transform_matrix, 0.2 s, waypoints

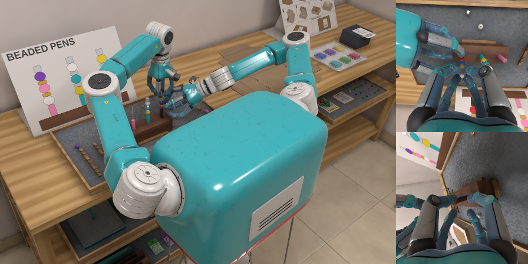R 446 -101 116, 48 69 -54, -80 9 -59, 31, tips 0 -22 124, 22 0 124, 0 22 123, -22 0 123. L 462 -79 178, -1 -2 -100, -69 73 -1, 11, tips 0 13 123, 12 0 123, 0 -12 122, -12 0 123. Base. Camera -418 564 930, 56 -52 -65, -65 -76 6
right matrix: 0.362 -0.799 0.480 0.446 -0.713 0.094 0.694 -0.101 -0.600 -0.594 -0.536 0.116; gripper: 0.031; thumb: 0.000 -0.022 0.124; index: 0.022 0.000 0.124; middle: 0.000 0.022 0.123; ring: -0.022 0.000 0.123
left matrix: -0.727 -0.687 -0.007 0.462 -0.687 0.727 -0.015 -0.079 0.015 -0.007 -1.000 0.178; gripper: 0.011; thumb: 0.000 0.013 0.123; index: 0.012 0.000 0.123; middle: 0.000 -0.012 0.122; ring: -0.012 0.000 0.123
base: 0.000 0.000 0.000

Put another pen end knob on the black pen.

right matrix: 0.361 -0.799 0.480 0.450 -0.713 0.095 0.695 -0.097 -0.601 -0.593 -0.536 0.111; middle: 0.000 0.023 0.123
left matrix: -0.386 -0.922 -0.010 0.463 -0.922 0.386 -0.009 -0.080 0.012 0.006 -1.000 0.178; gripper: 0.018; thumb: 0.000 0.016 0.123; index: 0.015 0.000 0.123; middle: 0.000 -0.015 0.122; ring: -0.015 0.000 0.123
